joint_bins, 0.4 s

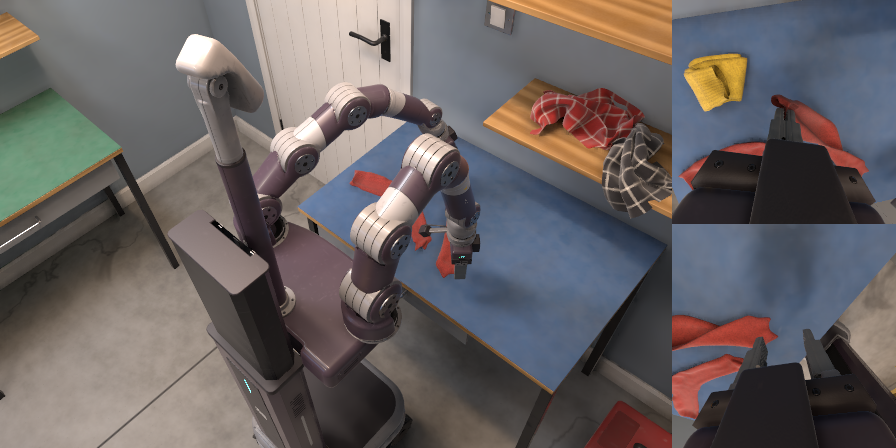R joints 2 14 33 113 -1 17 48, 376 -200 856, 5 -1 -100, -76 -65 -4, 53. L joints -14 52 3 72 5 31 -10, 635 34 899, 35 -14 -93, -35 -94 1, 3. Torso joints 661. Base. Camera -384 -659 2066, 41 51 -76, 70 -71 -9

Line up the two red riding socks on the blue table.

111 158 138 106 141 106 109 124 128 128 128 128 128 128 128 1 128 128 128 128
